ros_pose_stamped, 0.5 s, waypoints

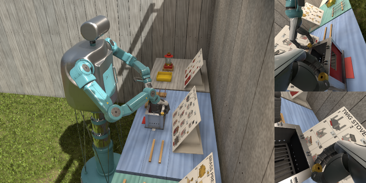R 491 -28 137, -1 0 -100, 85 53 -1, 18, tips 15 31 124, 24 63 125, 6 64 124. L 378 126 137, 0 1 -100, -60 80 1, 18, tips 16 -30 124, 23 -63 125, 5 -62 125. Base. Camera 613 -1352 1073, -19 85 -50, 98 20 -3
right_pose: {position: {x: 0.4913, y: -0.0283, z: 0.1371}, orientation: {x: -0.487, y: -0.874, z: 0.003, w: 0.003}}
right_gripper: {position: 0.0177}
right_thumb: {thumb_x: 0.0146, thumb_y: 0.0307, thumb_z: 0.1239}
right_index: {index_x: 0.0236, index_y: 0.0634, index_z: 0.1251}
right_middle: {middle_x: 0.0062, middle_y: 0.0636, middle_z: 0.1245}
left_pose: {position: {x: 0.3781, y: 0.1264, z: 0.1371}, orientation: {x: -0.315, y: 0.949, z: 0.006, w: 0.002}}
left_gripper: {position: 0.0176}
left_thumb: {thumb_x: 0.0157, thumb_y: -0.0300, thumb_z: 0.1236}
left_index: {index_x: 0.0232, index_y: -0.0627, index_z: 0.1246}
left_middle: {middle_x: 0.0054, middle_y: -0.0624, middle_z: 0.1245}
base: {forward: 0.0000, left: 0.0000, turn_left: 0.000}

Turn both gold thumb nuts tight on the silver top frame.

right_pose: {position: {x: 0.4925, y: -0.0280, z: 0.1371}, orientation: {x: -0.817, y: -0.577, z: 0.001, w: -0.001}}
right_gripper: {position: 0.0179}
right_thumb: {thumb_x: 0.0145, thumb_y: 0.0293, thumb_z: 0.1240}
right_index: {index_x: 0.0235, index_y: 0.0642, index_z: 0.1251}
right_middle: {middle_x: 0.0063, middle_y: 0.0644, middle_z: 0.1245}
left_pose: {position: {x: 0.3783, y: 0.1269, z: 0.1374}, orientation: {x: 0.117, y: 0.993, z: -0.001, w: -0.003}}
left_thumb: {thumb_x: 0.0156, thumb_y: -0.0290, thumb_z: 0.1237}
left_index: {index_x: 0.0234, index_y: -0.0639, index_z: 0.1246}
left_middle: {middle_x: 0.0054, middle_y: -0.0636, middle_z: 0.1247}
base: {forward: -0.0001, left: 0.0000, turn_left: 0.000}
